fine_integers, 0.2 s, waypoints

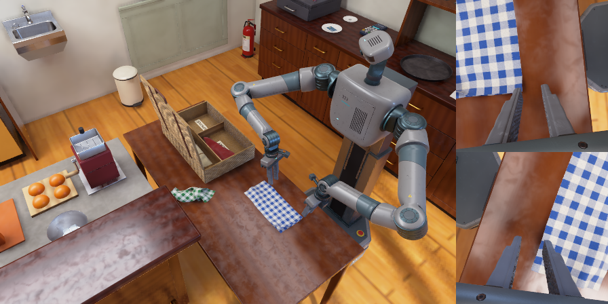R 462 -127 42, 0 19 -98, 98 20 4, 35. L 460 124 42, 7 -21 -98, -100 -1 -7, 31. Base. Camera 1289 669 1403, -39 -58 -71, -82 57 -1
46163,-12668,4222,-18955,-23403,-2272,3493,46014,12355,4222,21471,-21359,3036,3096,0,0,0

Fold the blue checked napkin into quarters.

46444,-12273,7201,-16917,-24955,-1663,3693,46276,12927,7216,21047,-21321,2890,3096,7,-13,3
